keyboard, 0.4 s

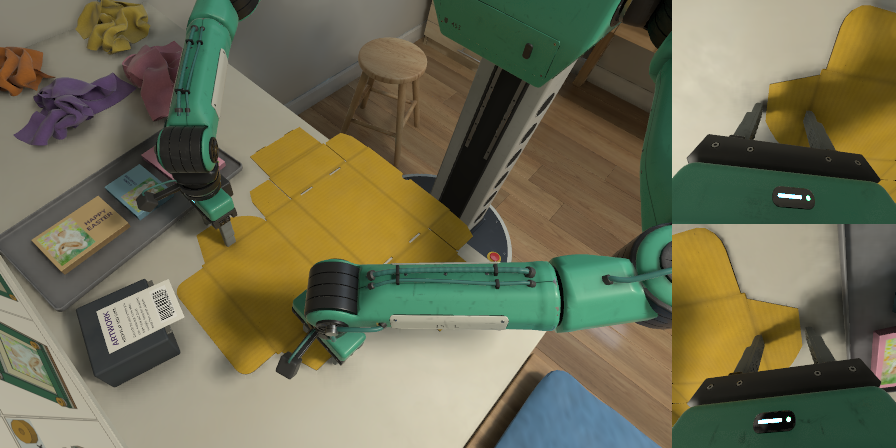R -195 694 445, 5 100 -5, -69 7 72, 62. L 13 692 225, -5 100 4, -68 -6 73, 62. Base. Camera 710, 4 83 55, 100 -5 0

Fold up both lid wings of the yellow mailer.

R> f5 L> f5
